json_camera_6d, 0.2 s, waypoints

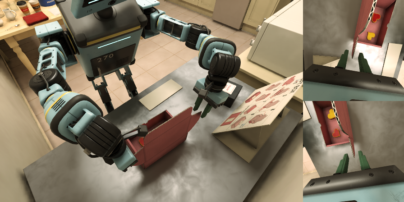R -71 181 560, 21 50 84, 59 62 -52, 30. L 191 40 679, -18 73 66, -57 -62 54, 31. Base. Camera 1555, -3 -64 -77
{"right": {"position": [-0.071, 0.181, 0.560], "rotation": [0.778, -0.606, 0.167, 0.593, 0.619, -0.515], "gripper": 0.030}, "left": {"position": [0.191, 0.040, 0.679], "rotation": [-0.803, 0.274, -0.530, -0.567, -0.624, 0.537], "gripper": 0.031}, "base": [0.000, 0.000, 0.000]}

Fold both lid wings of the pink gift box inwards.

{"right": {"position": [-0.066, 0.192, 0.580], "rotation": [0.782, -0.602, 0.163, 0.585, 0.618, -0.525], "gripper": 0.028}, "left": {"position": [0.186, 0.056, 0.693], "rotation": [-0.802, 0.274, -0.531, -0.568, -0.624, 0.537], "gripper": 0.031}, "base": [0.000, 0.000, 0.000]}
